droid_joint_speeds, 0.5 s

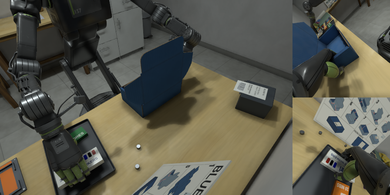R joints 43 30 -13 62 30 -66 3, 639 -401 820, -1 0 -100, 99 -12 -1, 51, tips 16 14 124, 21 80 125, 4 79 125, -13 79 122, -27 90 109. L joints 54 24 -49 59 87 -78 -75, 549 121 799, 3 -4 -100, 7 100 -4, 3, tips 16 -46 121, 21 -64 125, 4 -64 124, -12 -65 121, -28 -78 109. Torso joints 403. Base. Camera 965 -392 1327, -55 47 -70, 68 73 -5

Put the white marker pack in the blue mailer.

[-0.24, 0.05, 0.02, 0.96, -0.09, -0.61, 0.45, 0.62, 0.000, 0.000, 0.000, 0.000, 0.000, 0.000, 0.000, 0.000, 0.000, 0.000, 0.000, 0.000, 0.000, 0.000, 0.000, 0.00, 0.00, 0.00, 0.00, 0.00, 0.00, 0.00, 1.00, 0.000, 0.000, 0.000, 0.000, 0.000, 0.000, 0.000, 0.000, 0.000, 0.000, 0.000, 0.000, 0.000, 0.000, 0.000, 0.000, 0.000, 0.000, 0.000]
